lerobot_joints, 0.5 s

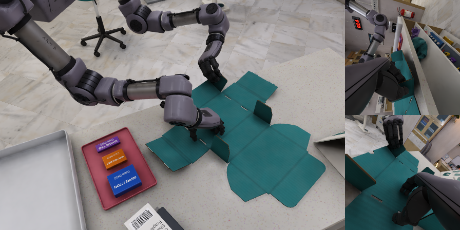R joints 19 -6 89 24 -85 -53, 537 -140 777, 1 0 -100, 55 83 0, 56, tips 14 12 124, 24 82 125, 5 82 125, -14 83 122, -36 83 109. L joints 18 3 88 65 -94 -125, 523 97 805, 50 -49 -72, 56 81 -17, 0, tips 15 -37 124, 21 -51 124, 5 -51 125, -11 -50 122, -29 -50 109. Torso joints 430. Base. Camera 649 -668 1487, -25 61 -75, 95 31 -6
{"right_j1.pos": 18.5, "right_j2.pos": -6.2, "right_j3.pos": 89.1, "right_j4.pos": 23.9, "right_j5.pos": -85.4, "right_j6.pos": -53.0, "right_grip.pos": 58, "right_thumb_x.pos": 13.9, "right_thumb_y.pos": 11.6, "right_thumb_z.pos": 124.4, "right_index_x.pos": 23.7, "right_index_y.pos": 82.2, "right_index_z.pos": 125.3, "right_middle_x.pos": 5.0, "right_middle_y.pos": 82.0, "right_middle_z.pos": 125.1, "right_ring_x.pos": -14.0, "right_ring_y.pos": 82.6, "right_ring_z.pos": 121.7, "right_little_x.pos": -35.6, "right_little_y.pos": 83.0, "right_little_z.pos": 109.0, "left_j1.pos": 18.1, "left_j2.pos": 2.9, "left_j3.pos": 87.8, "left_j4.pos": 64.8, "left_j5.pos": -94.4, "left_j6.pos": -124.6, "left_grip.pos": 0, "left_thumb_x.pos": 15.3, "left_thumb_y.pos": -37.2, "left_thumb_z.pos": 124.2, "left_index_x.pos": 20.8, "left_index_y.pos": -51.0, "left_index_z.pos": 124.3, "left_middle_x.pos": 5.0, "left_middle_y.pos": -50.6, "left_middle_z.pos": 124.6, "left_ring_x.pos": -11.0, "left_ring_y.pos": -50.0, "left_ring_z.pos": 121.7, "left_little_x.pos": -28.7, "left_little_y.pos": -50.2, "left_little_z.pos": 109.5, "t1.pos": 429.8, "forward.pos": 0.0, "left.pos": 0.0, "turn_left.pos": 0.0}

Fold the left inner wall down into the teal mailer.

{"right_j1.pos": 18.2, "right_j2.pos": -5.9, "right_j3.pos": 88.6, "right_j4.pos": 24.5, "right_j5.pos": -85.0, "right_j6.pos": -53.5, "right_grip.pos": 55, "right_thumb_x.pos": 13.1, "right_thumb_y.pos": 15.7, "right_thumb_z.pos": 124.4, "right_index_x.pos": 23.7, "right_index_y.pos": 81.1, "right_index_z.pos": 126.3, "right_middle_x.pos": 5.0, "right_middle_y.pos": 84.2, "right_middle_z.pos": 126.0, "right_ring_x.pos": -14.3, "right_ring_y.pos": 82.9, "right_ring_z.pos": 121.7, "right_little_x.pos": -35.5, "right_little_y.pos": 83.7, "right_little_z.pos": 109.5, "left_j1.pos": 32.9, "left_j2.pos": -5.4, "left_j3.pos": 72.1, "left_j4.pos": 47.1, "left_j5.pos": -106.8, "left_j6.pos": -111.8, "left_grip.pos": 0, "left_thumb_x.pos": 16.9, "left_thumb_y.pos": -54.5, "left_thumb_z.pos": 117.2, "left_index_x.pos": 20.8, "left_index_y.pos": -46.5, "left_index_z.pos": 122.9, "left_middle_x.pos": 5.0, "left_middle_y.pos": -48.4, "left_middle_z.pos": 123.1, "left_ring_x.pos": -11.1, "left_ring_y.pos": -48.0, "left_ring_z.pos": 121.0, "left_little_x.pos": -30.2, "left_little_y.pos": -49.2, "left_little_z.pos": 109.4, "t1.pos": 429.5, "forward.pos": 0.0, "left.pos": 0.0, "turn_left.pos": 0.0}
